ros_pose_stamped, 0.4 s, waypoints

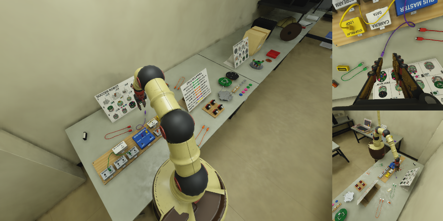R 710 -212 184, 14 -4 -99, 23 97 -1, 31. Base. Camera 35 137 1084, 44 -42 -80, -69 -72 0
pose: {position: {x: 0.7098, y: -0.2118, z: 0.1835}, orientation: {x: 0.116, y: 0.990, z: -0.013, w: 0.075}}
gripper: {position: 0.0309}
base: {forward: 0.0000, left: 0.0000, turn_left: 0.000}

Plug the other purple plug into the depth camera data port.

pose: {position: {x: 0.7220, y: -0.2323, z: 0.1262}, orientation: {x: 0.262, y: 0.937, z: -0.009, w: 0.232}}
base: {forward: -0.0001, left: 0.0001, turn_left: 0.000}
